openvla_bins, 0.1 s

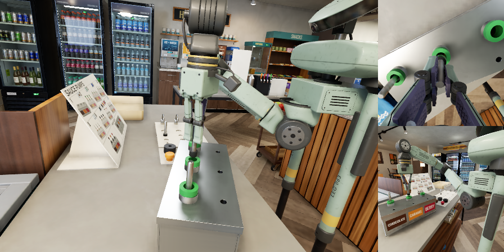R 15 18 486, -8 94 33, 52 -24 82, 8. Base. Camera 397, 8 -94 -34

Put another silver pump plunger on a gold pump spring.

128 129 129 128 128 128 0 128 128 128
